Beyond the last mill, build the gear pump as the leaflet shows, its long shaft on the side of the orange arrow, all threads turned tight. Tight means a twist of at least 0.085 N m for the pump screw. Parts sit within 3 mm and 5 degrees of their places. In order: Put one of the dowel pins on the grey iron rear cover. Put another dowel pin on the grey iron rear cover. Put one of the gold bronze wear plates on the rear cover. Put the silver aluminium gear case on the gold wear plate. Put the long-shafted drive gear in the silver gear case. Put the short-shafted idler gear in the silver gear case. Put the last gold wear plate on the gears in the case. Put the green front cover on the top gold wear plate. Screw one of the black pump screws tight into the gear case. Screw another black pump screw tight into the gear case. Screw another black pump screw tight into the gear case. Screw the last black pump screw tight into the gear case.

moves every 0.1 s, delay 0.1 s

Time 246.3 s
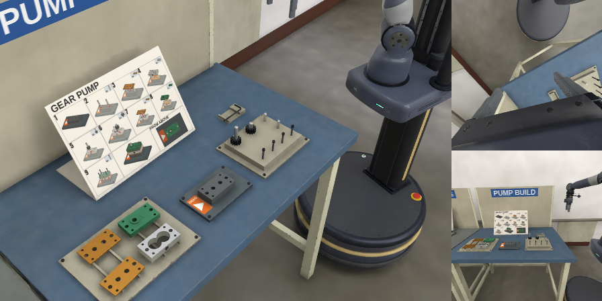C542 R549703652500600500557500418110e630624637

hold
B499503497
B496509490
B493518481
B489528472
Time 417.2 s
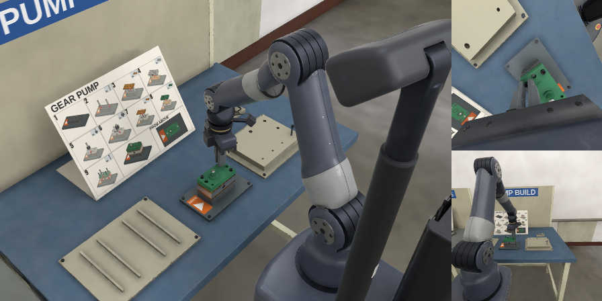C542 R498751511499600500534500406008e536634464

R501500499500555500500
R501500499500555500500
R501500499500555500500
R501500499500557500500
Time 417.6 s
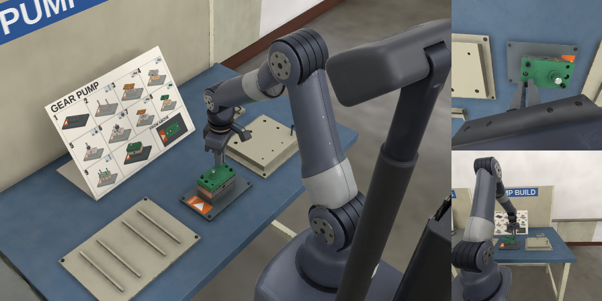C542 R498751511500600500445500417008e536634464

R501500499500556500500
R501500499500555500500
R501500499500555500500
R501499499500555500500
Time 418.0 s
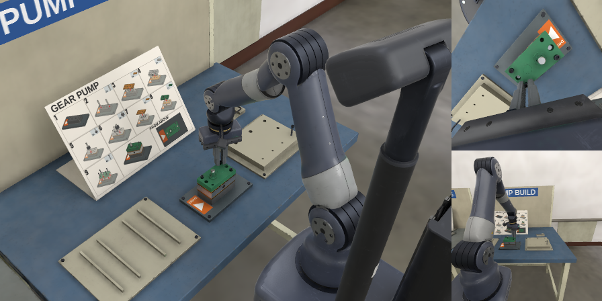C542 R498751511500600500401500486008e536634464

R501499499500556500500
R501499499500556500500
R501499499500556500500
R500499499500556500500
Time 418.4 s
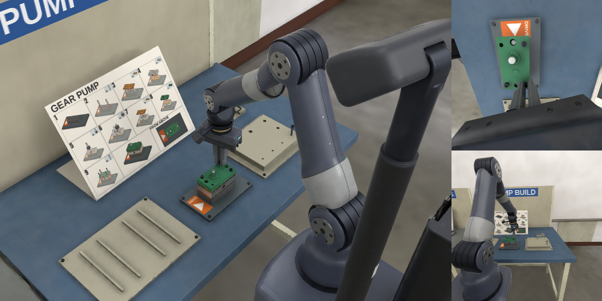C542 R498751511500600500423500564008e536634464

R500499499500555500500
R500499499500555500500
R500499499500556500500
R500499499500555500500
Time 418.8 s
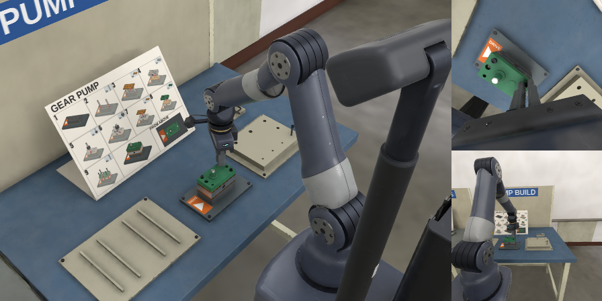C542 R498751511500600500496500600008e536634464

R500499499500555499500
R500499500500552499500
R500499500501533500500
R500499500501512500500
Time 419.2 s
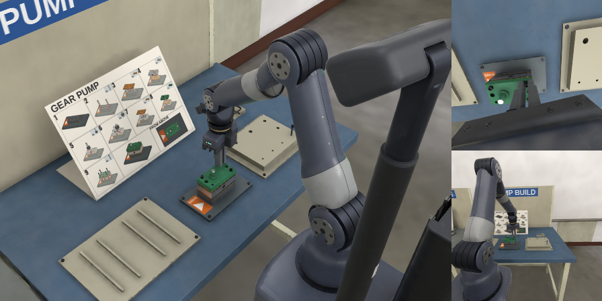C542 R498751511501600499560500580008e536634464

hold
hold
R500499500500476501510
R500499500500453501506
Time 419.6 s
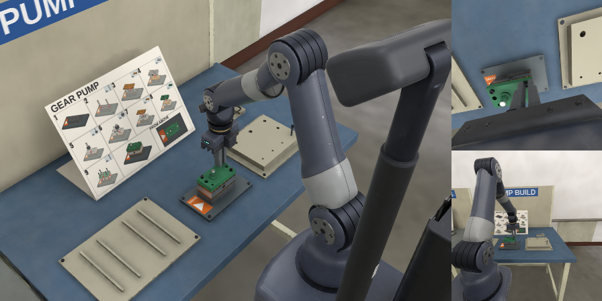C542 R498751511501600500559500581008e535634464

R500499500500444500500
R500499500500444500500
R500499500499444500500
R500499500499444500500
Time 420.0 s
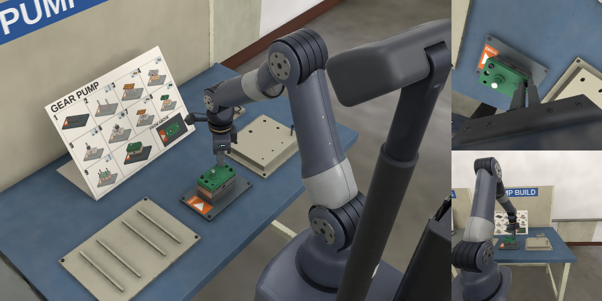C542 R498751511501600500470500595013e535634464

R500499499500445500500
R501500499500444501500
R501500500499444500500
R501499500499445500500
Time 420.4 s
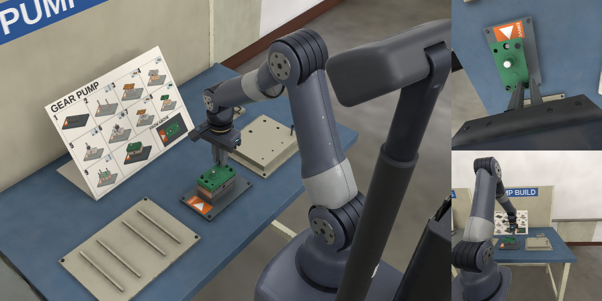C542 R498751511500600501414500551014e536634464

R501499500500445500500
R501499500500444500500
R500500500500444500500
R500500500499444500500
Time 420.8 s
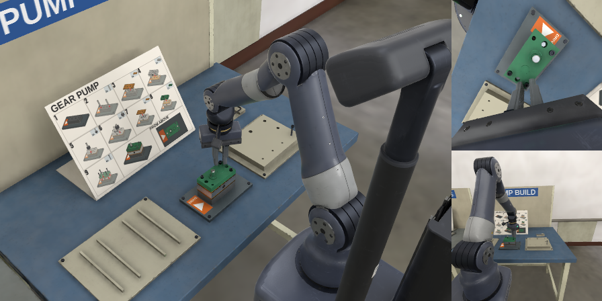C542 R498751511500600501408500461014e536634464

R501500499499444500500
R501499499500444500500
R501499499500444501500
R501499500500445500500
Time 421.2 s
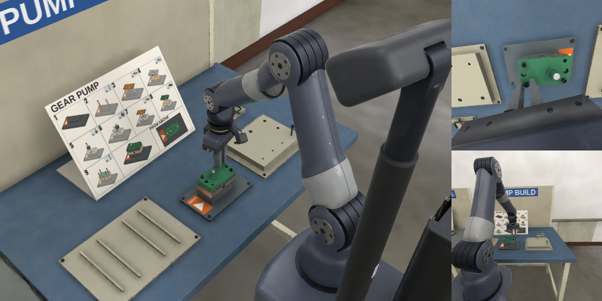C542 R498751511500600500457500410014e536634464

R501499500500444500500
R500499500500444500500
R501499500499445500500
R501500500499445500500
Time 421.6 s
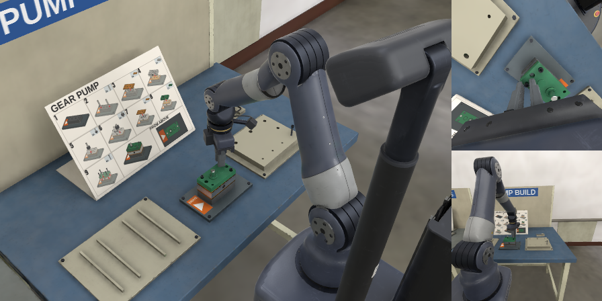C542 R498751511500600500548500412014e536634464

R501500500500444500500
R501500499500444500500
R500499499500445500500
R500499500500444501500
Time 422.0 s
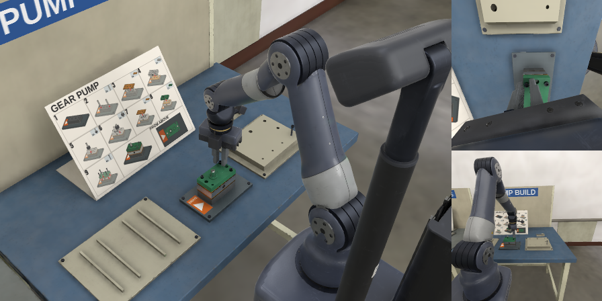C542 R498751511500600499594500467014e536634464

R501499500500445501500
R501500500500452500486
R501500500500491500500
R501500499500532500500
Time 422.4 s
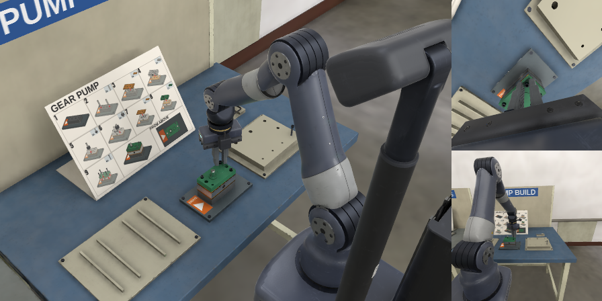C542 R498751511500600500593500536010e536634464

R501499499500552500500
R501499499500556500500
R500499499500557500500
R500499499500556500500
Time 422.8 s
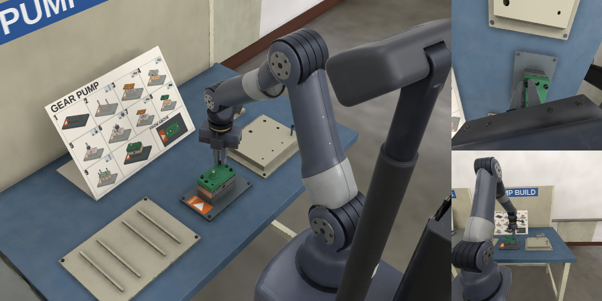C542 R498751511500600500588500453009e536634464

R500499499500556500500
R500499499500556500500
R500499500500556500500
R500499500500556500500
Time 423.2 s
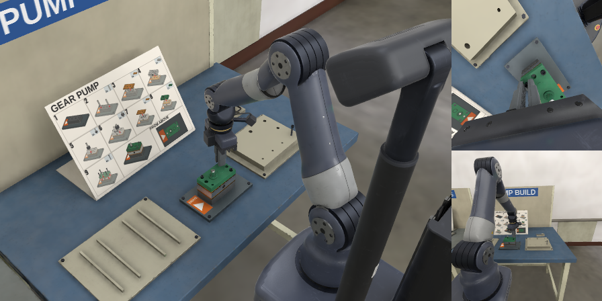C542 R498751511500600500524500403009e536634464

R500499500501556500500
R500499500501556500500
R500499500500555500500
R500499500500556500500
